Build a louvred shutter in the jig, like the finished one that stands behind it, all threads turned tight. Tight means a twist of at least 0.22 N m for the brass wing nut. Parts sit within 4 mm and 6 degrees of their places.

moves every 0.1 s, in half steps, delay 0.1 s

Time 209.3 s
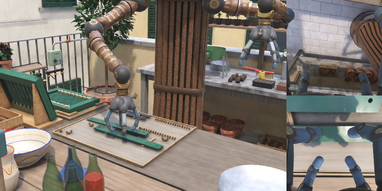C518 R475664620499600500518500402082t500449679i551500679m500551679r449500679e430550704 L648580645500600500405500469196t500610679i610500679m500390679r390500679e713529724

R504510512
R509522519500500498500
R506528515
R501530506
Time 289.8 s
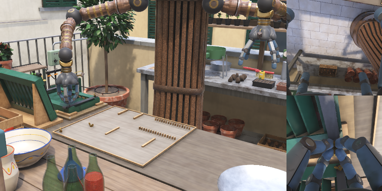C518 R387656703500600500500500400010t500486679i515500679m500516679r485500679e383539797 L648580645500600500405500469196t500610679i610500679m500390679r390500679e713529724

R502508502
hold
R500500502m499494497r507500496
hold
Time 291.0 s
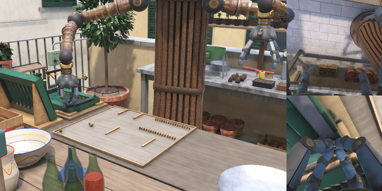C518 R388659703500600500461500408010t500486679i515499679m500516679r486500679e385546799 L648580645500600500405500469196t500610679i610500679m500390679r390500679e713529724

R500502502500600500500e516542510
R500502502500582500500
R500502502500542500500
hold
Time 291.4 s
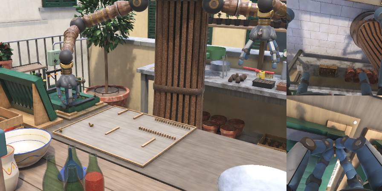C518 R388659703500600500407500464010t500486679i515499679m500516679r486500679e388554802 L648580645500600500405500469196t500610679i610500679m500390679r390500679e713529723

hold
R498502502t500504498i495501498m498495498r506500497
R498502502498500502500t500501499i498500499m499498499r502500499
R498500500t500499500i501500500m500501500r499500500
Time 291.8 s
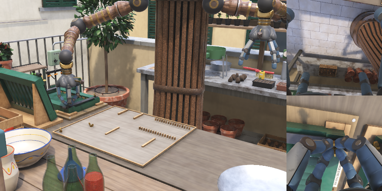C518 R388659703500600500405500469011t500486679i515499679m500516679r485500679e388555802 L648580645500600500405500469196t500610679i610500679m500390679r390500679e713529723

R496500501499500504500t500499500i501500500r499500500
R496498501499500506500t500499500i502500500m500502500r498500500
R494496501499500506500t500498500i502500500m500503500r498500500
R494496499497498508500t500496499i505500500m500506500r495500500
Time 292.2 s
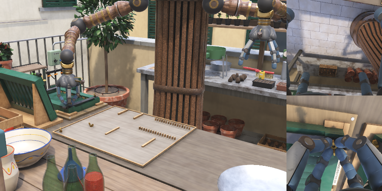C518 R387658703497600499405496469015t500482680i517499679m500517679r484499679e388555803 L648580645500600500405500469196t500610679i610500679m500390679r390500679e713529723

R494494499497498508500t500490498i510501500m500510500r490501500
R494494499497500508500t500484498i515501500m500514500r483501499
R496494501497500508500t500482498i514501500m500513500r484501500
R496494501497500506500t500490500r490500500
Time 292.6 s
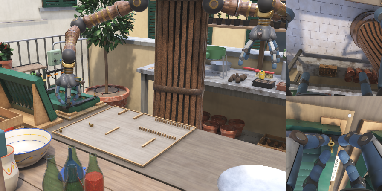C518 R385658702491600497405490469040t500469678i527500679m500528679r472500678e388554803 L648580645500600500405500469196t500610679i610500679m500390679r390500679e713529723

R495494497497500506500t500499501
R494496483499502504500t500504501
R490500469500506502500e497500462
R476500471500508500500e497498464
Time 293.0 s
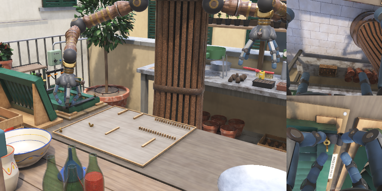C518 R384657700487599496406486470051t500463679i534500679m500534679r465500679e388554802 L648580645500600500405500469196t500610679i610500679m500390679r390500679e713529724

R463500483500506500500e497498478
R460500505498506500500t500503499e498498500
R463498525498506500500t500504499
R477498541498506500500
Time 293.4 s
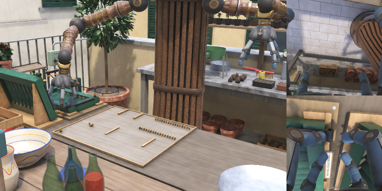C518 R377657697487599497404487475052t500463680i534500679m500534679r465500679e387554798 L648580644500600500405500469196t500610679i610500679m500390679r390500679e713529723

R497498551500506502500t500504499
R516500546500506502500
R535502532500506500500
R544502508502506500500t500497501e502506498
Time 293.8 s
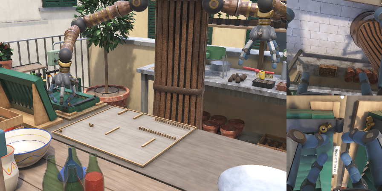C518 R377657706486599496403486481044t500471677i534500679m500534679r465500679e388554806 L648580645500600500405500469196t500610679i610500679m500390679r390500679e713529724

R541502486502506500500t500495501e499506476
R528502468500506500500t500494502
R510502458500506500500t500493502
R487500465500506500500t500494502
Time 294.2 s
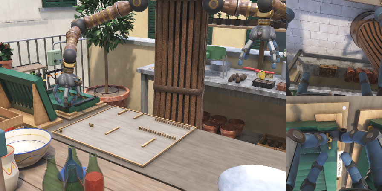C518 R383657702486599498402486485048t500466678i534500679m500534679r465500679e389556804 L647580645500600500405500469196t500610679i610500679m500390679r390500679e713529723

R469498478500506500500
R460498500500506500500t500501500
R460500520498506500500t500503499e499496510
R473500538498506500500t500505499e500492528
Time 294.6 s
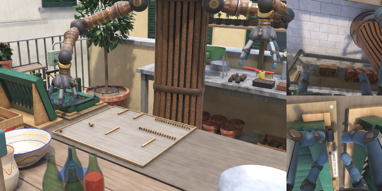C518 R377657698486599499401486490055t500460680i534500679m500534679r465500679e389556798 L648580645500600500405500469196t500610679i610500679m500390679r390500679e713529724

R492500547500506500500t500506498
R515500546500506500500
R532500538500506500500t500503499
R543502516500506500500
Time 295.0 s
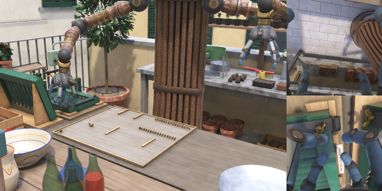C518 R376657706486599499401486495046t500469677i534500679m500534679r465500679e389556806 L648580645500600500405500469196t500610679i610500679m500390679r390500679e713529724

R545502492502504500500t500496502e502510484
R534502471502504500500e497508462
R517502461500506500500t500493503e498508456
R495502462500506500500
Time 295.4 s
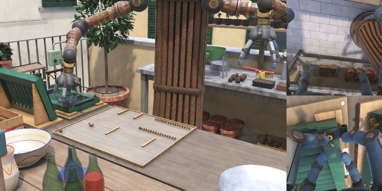C518 R383657704486599500401486499044t500470677i534500679m500534679r465500679e390558805 L647580645500600500405500469196t500610679i610500679m500390679r390500679e713529723

R478502469500506500500t500493502
R463500493500508500500
R459498514498508500500
R468498535498506500500t500503499
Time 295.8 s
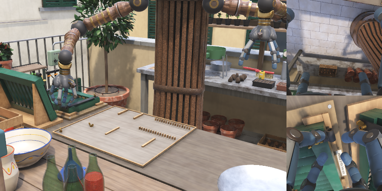C518 R378657699487599501401486504055t500459681i534500679m500534679r465500679e390559798 L648580644500600500405500469196t500610679i610500679m500390679r390500679e713529724

R486500546498506500500t500505499e501494534
R509500547500506502500t500506498
R528500543502504502500t500505499
R541502523502504500500t500503499
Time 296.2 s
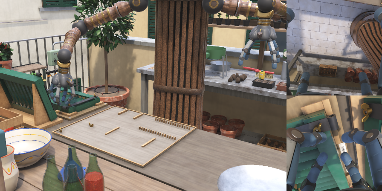C518 R376657707486599501402486510048t500466678i535500679m500534679r465500679e390558806 L648580645500600500405500469196t500610679i610500679m500390679r390500679e713529724

R548502499500504498500
R537502479500504500500t500496501
R521502463502506500500t500494502e496508456
R500502460502506500500t500493503e495504452
